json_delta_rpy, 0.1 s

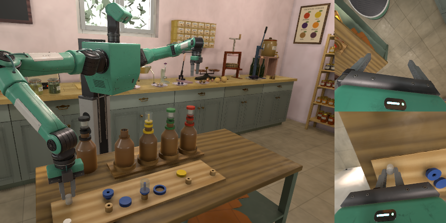R 356 -680 50, 0 0 -100, 56 83 0, 22. L 462 383 381, 0 0 -100, 0 100 0, 110. Base. Camera 929 -1141 578, -38 87 -30, 91 41 4

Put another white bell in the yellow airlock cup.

{"right": {"position": {"x": 0.6, "y": 2.3, "z": 12.4}, "grip": 0.15}}
